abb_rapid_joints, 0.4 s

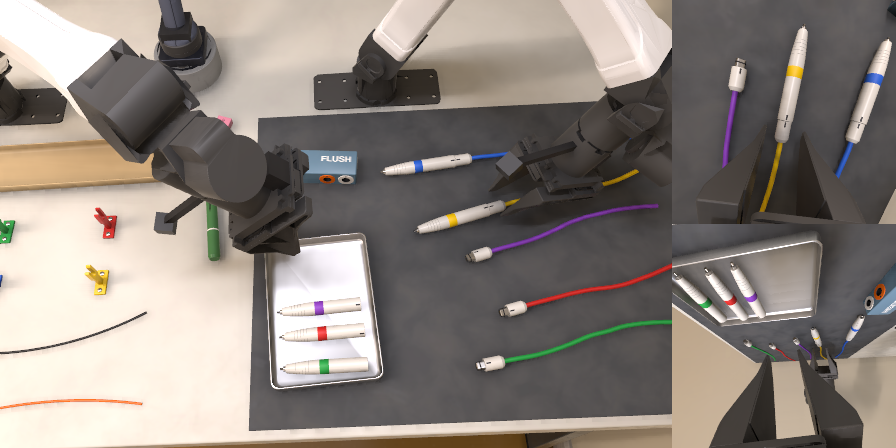R joints 53 45 48 51 69 -36, 374 175 124, 4 66 -75, -99 -6 -11, 29. L joints -52 23 105 68 73 51, 287 458 34, 7 -39 -92, -96 -27 4, 38. Camera 672 244 758, -44 -2 -90, 3 100 -4
T_ROB_R: MoveAbsJ [52.6,45.0,47.5,51.2,68.5,-35.8], vmax, fine, tool0;
T_ROB_R: g_MoveTo 29.5;
T_ROB_L: MoveAbsJ [-52.3,22.8,105.3,67.8,72.9,51.4], vmax, fine, tool0;
T_ROB_L: g_MoveTo 37.6;

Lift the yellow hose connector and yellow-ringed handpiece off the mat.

T_ROB_L: MoveAbsJ [-51.6,24.5,107.5,64.0,73.3,51.6], vmax, fine, tool0;
